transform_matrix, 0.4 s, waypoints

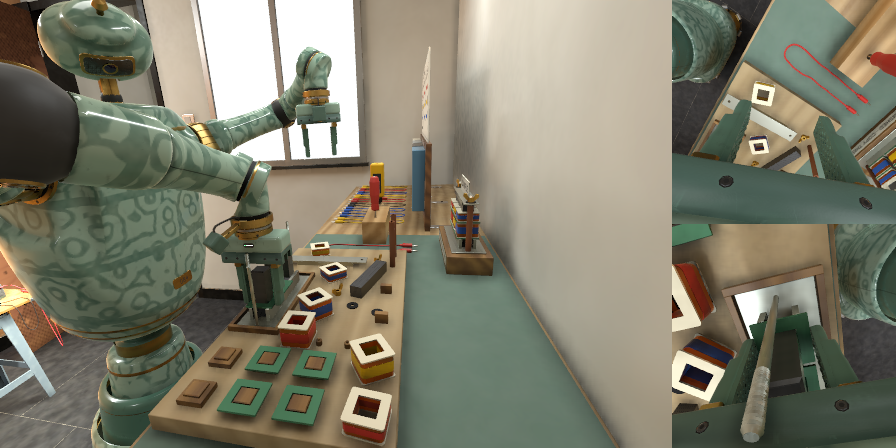R 402 -92 65, 0 0 -100, -100 -1 0, 49. L 419 291 286, 1 0 -100, 93 37 1, 60. Base. Camera 665 -562 348, -24 93 -29, 97 23 -7
right matrix: 0.006 -1.000 0.003 0.402 -1.000 -0.006 0.000 -0.092 0.000 -0.003 -1.000 0.065; gripper: 0.049
left matrix: -0.368 0.930 0.007 0.419 0.930 0.368 -0.002 0.291 -0.005 0.005 -1.000 0.286; gripper: 0.060
base: 0.000 0.000 0.000

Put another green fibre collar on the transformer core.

right matrix: 0.005 -1.000 0.003 0.401 -1.000 -0.005 0.000 -0.093 0.000 -0.003 -1.000 0.065; gripper: 0.060
left matrix: -0.368 0.930 0.006 0.419 0.930 0.368 -0.002 0.291 -0.005 0.005 -1.000 0.286
